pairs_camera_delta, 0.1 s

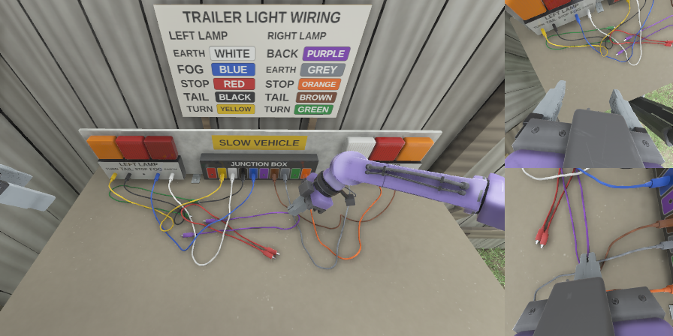R 123 125 656, -51 60 62, -2 -73 69, 2. L -403 41 402, 21 40 89, 84 40 -37, 80. Base. Head 0 46. Camera 623, 0 -69 -72

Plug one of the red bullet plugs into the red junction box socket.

R: position x=+54 y=-6 z=-2 rotation rx=-0.5 ry=+0.4 rz=+0.2 grip=-2 | L: position x=+0 y=+0 z=+0 rotation rx=+0.0 ry=+0.0 rz=+0.0 | base forward=+0 left=+0 turn_left=+0.0
